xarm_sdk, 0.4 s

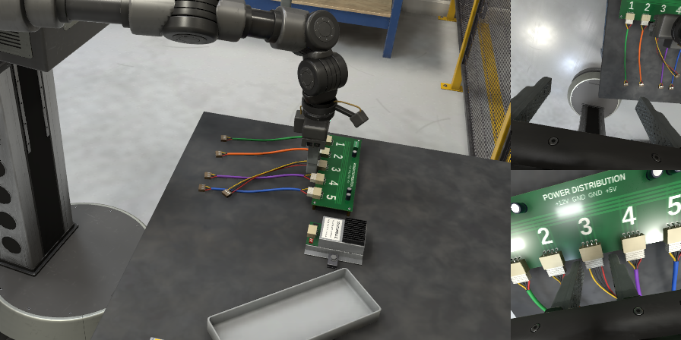R 669 -55 845, 3 0 -100, 15 -99 0, 34. L 547 115 1127, 0 0 -100, 0 -100 0, 110. Camera 882 -1167 1676, -23 76 -61, 94 34 7
right.set_servo_cartesian([668.8, -54.8, 845.4, 179.7, -1.9, 8.6])
right.set_gripper_position(259)
left.set_servo_cartesian([546.9, 114.7, 1126.9, 180.0, 0.0, -0.1])
left.set_gripper_position(850)

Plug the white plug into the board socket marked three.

right.set_servo_cartesian([666.3, -55.1, 868.7, 179.7, -1.8, 8.6])
left.set_servo_cartesian([547.6, 115.3, 1126.6, 180.0, 0.0, 0.0])
